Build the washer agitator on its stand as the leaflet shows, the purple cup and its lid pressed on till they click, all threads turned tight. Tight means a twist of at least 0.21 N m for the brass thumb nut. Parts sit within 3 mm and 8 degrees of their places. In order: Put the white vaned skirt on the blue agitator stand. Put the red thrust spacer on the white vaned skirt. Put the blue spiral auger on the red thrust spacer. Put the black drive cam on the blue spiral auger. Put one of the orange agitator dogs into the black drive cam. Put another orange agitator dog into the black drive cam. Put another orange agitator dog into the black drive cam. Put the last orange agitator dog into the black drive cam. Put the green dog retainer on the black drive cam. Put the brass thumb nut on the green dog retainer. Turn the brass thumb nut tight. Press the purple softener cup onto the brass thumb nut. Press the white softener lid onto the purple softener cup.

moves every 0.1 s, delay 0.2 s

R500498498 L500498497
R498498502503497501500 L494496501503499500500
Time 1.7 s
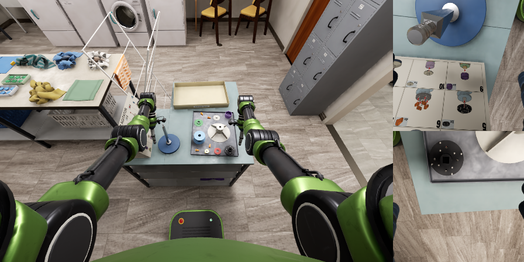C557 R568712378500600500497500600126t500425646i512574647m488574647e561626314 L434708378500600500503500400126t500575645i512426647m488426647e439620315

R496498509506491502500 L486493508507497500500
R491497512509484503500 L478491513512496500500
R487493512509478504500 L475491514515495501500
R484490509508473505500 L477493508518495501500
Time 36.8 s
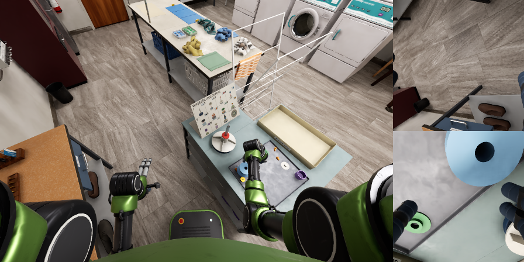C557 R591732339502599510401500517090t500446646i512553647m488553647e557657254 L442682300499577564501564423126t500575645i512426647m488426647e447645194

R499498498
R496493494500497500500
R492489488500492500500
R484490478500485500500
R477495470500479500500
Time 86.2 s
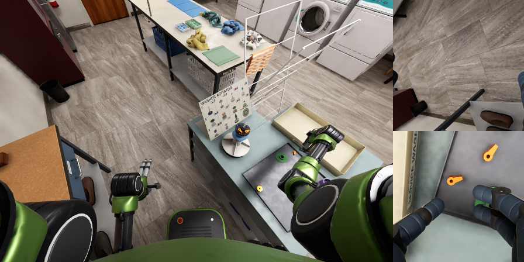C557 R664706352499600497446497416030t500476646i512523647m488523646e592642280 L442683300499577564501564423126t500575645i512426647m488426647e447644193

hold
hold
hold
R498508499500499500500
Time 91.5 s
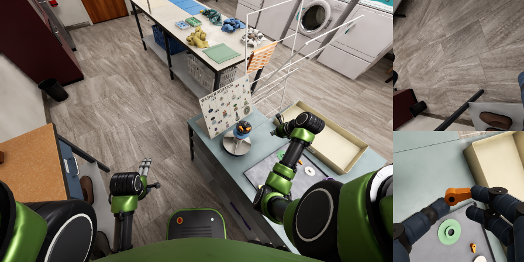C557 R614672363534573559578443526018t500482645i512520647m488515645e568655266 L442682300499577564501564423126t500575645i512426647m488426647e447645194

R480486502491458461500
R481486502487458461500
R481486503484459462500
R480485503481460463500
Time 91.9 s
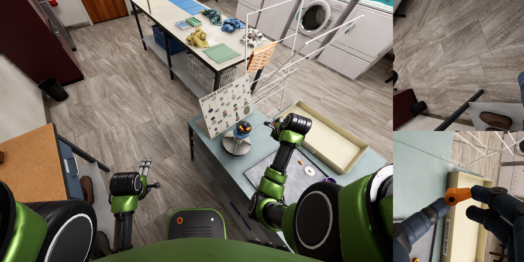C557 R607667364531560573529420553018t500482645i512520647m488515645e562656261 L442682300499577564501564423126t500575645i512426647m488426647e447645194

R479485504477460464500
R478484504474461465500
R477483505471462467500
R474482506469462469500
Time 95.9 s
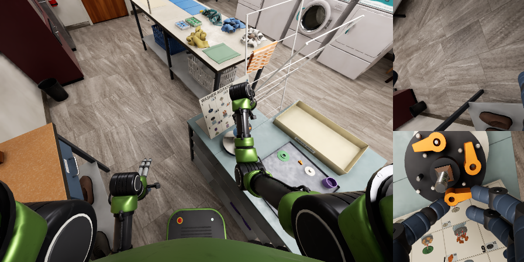C557 R561669374497600498406497466019t500482645i512521647m488515645e552646289 L442682300499577564501564423126t500575645i512426647m488426647e448645194

Ri500503500m500503500
Rt500497500
Ri500499500m500503501
Rm500503501
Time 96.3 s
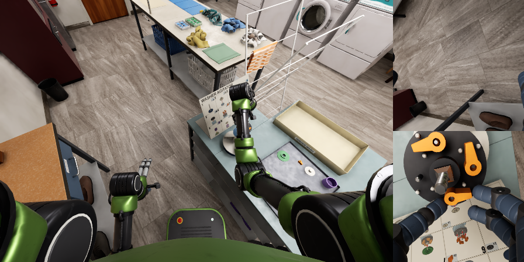C557 R561669374497600498406497466026t500478645i512524647m488518645e552647289 L442682300499577564501564423126t500575645i512426647m488426647e448645194

Rm500503501
Rm500503501
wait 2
R500489499500501500500
R503477498500502500500t500498500i500501500m500502500
R512464494502505499500
R525459488503508499500
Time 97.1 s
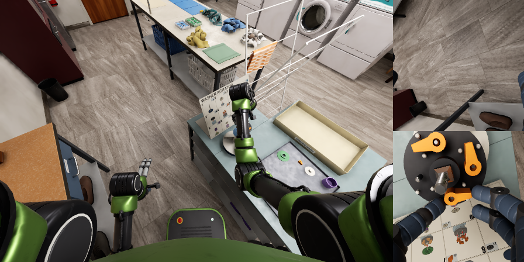C557 R561669374497600498406497467028t500477646i512522647m488522646e552646289 L442682300499577564501564423126t500575645i512426647m488426647e447645194

R546469478504513498500
R563483470504517498500
R576502465503522499500
R582517463501525499500
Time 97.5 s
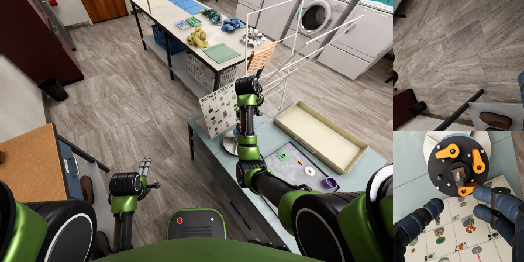C557 R567658371498600501404498473031t500475646i512523647m488523647e554645291 L442682300499577564502564423126t500575645i512426647m488426647e448645193

R582528463499528501500i500497499
R580535464498530501500
R578539465498532502500
R576542465497533502500
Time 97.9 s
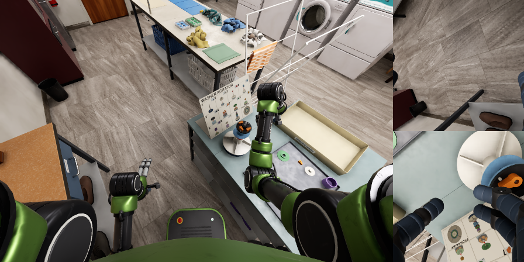C557 R591661361499600504400499498031t500475646i512524647m488523647e562648285 L442682300499577564501564423126t500575645i512426647m488426647e447645194

R574544466498533501500
R573547466499532500500
R572550467500531499500
R570552467500530499500
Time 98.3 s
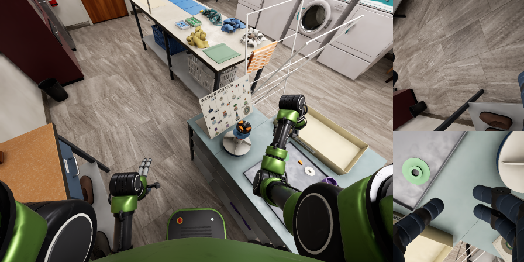C557 R616674350497600502406497533031t500475646i512523647m488523647e570649281 L442682300499577564501564423126t500575645i512426647m488426647e447645194

R568555468500528499500
R565557469500526499500
R560558472500523499500
R552556475500519499500
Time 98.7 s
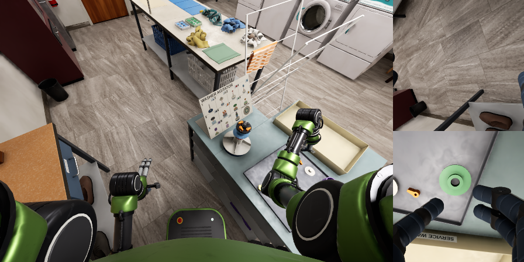C557 R638690340498600502422497562031t500475646i512523647m488523647e578648280 L442682300499577564501564423126t500575645i512426647m488426647e447645194

R538549481500514499500
R525540487500509499500
R512525493
R505513496
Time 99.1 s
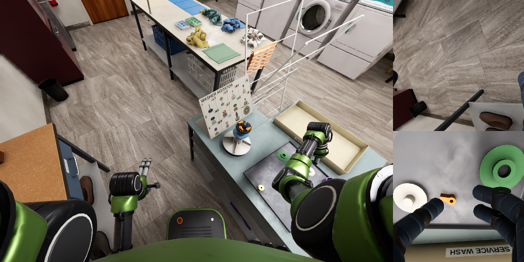C557 R656708333498600502438497578031t500475646i512523647m488523647e588644282 L442682300499577564501564423126t500575645i512426647m488426647e447645194

hold
hold
hold
hold
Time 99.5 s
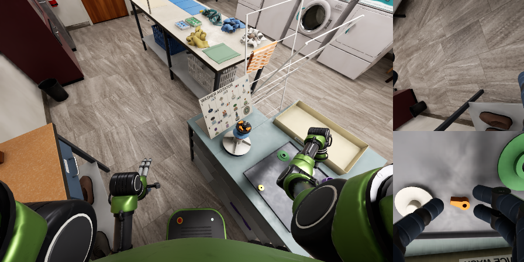C557 R659715331499600502441498581031t500475646i512523647m488523647e591642283 L442682300499577564501564423126t500575645i512426647m488426647e447645194

hold
hold
R498498500
hold
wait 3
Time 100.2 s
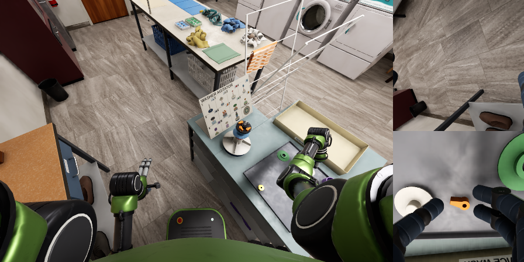C557 R659715331499600502441498581031t500475646i512523647m488523647e591642283 L442682300499577564501564423126t500575645i512426647m488426647e447645194

R503507502
R507514505
R508520506
R506521505
R503518503
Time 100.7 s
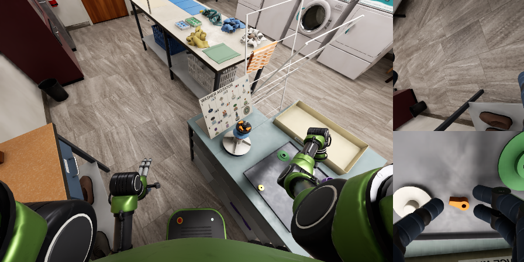C557 R660717332499600502441498581031t500475646i512523647m488523647e592641284 L442682300499577564501564423126t500575645i512426647m488426647e447645194

R501514501
hold
hold
R499501499
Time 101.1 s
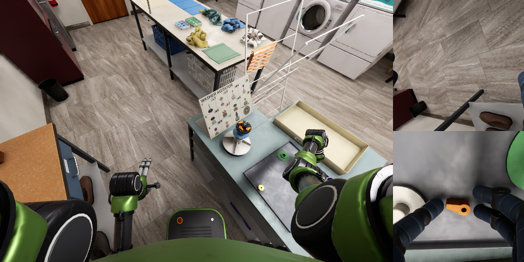C557 R661723333499600502441498581031t500475646i512523647m488523647e596636288 L442682300499577564501564423126t500575645i512426647m488426647e447645194

Rt500504500i500496500m500496500
Rt500505500i500495500m500495500
Rt500505500i500495500
Rt500505500i500495500m500495500
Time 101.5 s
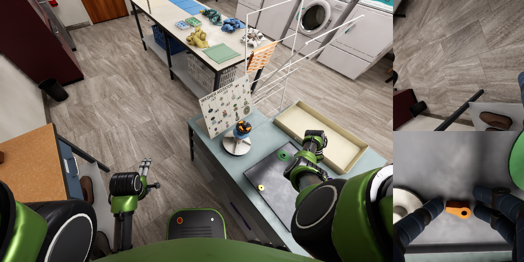C557 R662724333499600502441498581030t500476646i512523647m488523646e596636289 L442682300499577564501564423126t500575645i512426647m488426647e447645194

Rt500502500i500499500m500499500
Rt500504498i500498499m500496498
Rt500505498i500498499m500495498
Rt500506498i500496499m500493498
